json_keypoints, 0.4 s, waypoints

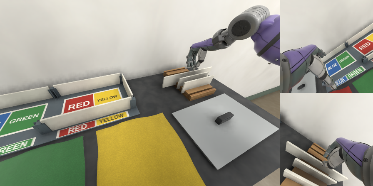R 563 -418 100, 9 0 -100, 100 1 9, 13, tips 15 33 125, 21 61 125, 4 60 125, -12 61 122. L 470 360 228, 0 0 -100, -100 0 0, 96, tips 15 12 123, 21 -106 124, 4 -106 125, -12 -107 122. Base. Head -20 41. Camera 211 -29 336, 71 -26 -66, -34 -94 0
{"right": {"points": [552.0, -417.7, 219.5, 546.4, -418.4, 98.5, 578.8, -418.2, 101.4], "thumb": [14.8, 32.9, 124.6], "index": [21.2, 60.7, 125.5], "middle": [3.9, 60.3, 125.0], "ring": [-12.4, 60.9, 121.6]}, "left": {"points": [469.9, 360.5, 347.7, 411.8, 360.4, 227.7, 527.8, 360.4, 227.7], "thumb": [15.1, 12.1, 123.1], "index": [21.1, -105.7, 124.2], "middle": [4.0, -106.2, 125.3], "ring": [-12.5, -106.9, 121.5]}, "base": [0.0, 0.0, 0.000], "head": [-0.350, 0.721]}

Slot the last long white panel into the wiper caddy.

{"right": {"points": [551.7, -413.5, 184.3, 546.3, -414.1, 63.3, 578.7, -413.9, 66.2], "thumb": [14.9, 32.2, 124.6], "index": [20.5, 60.2, 125.5], "middle": [4.0, 59.9, 125.3], "ring": [-12.4, 61.0, 121.6]}, "left": {"points": [469.8, 360.4, 347.8, 411.8, 360.4, 227.8, 527.8, 360.3, 227.8]}, "base": [0.0, 0.1, 0.000]}
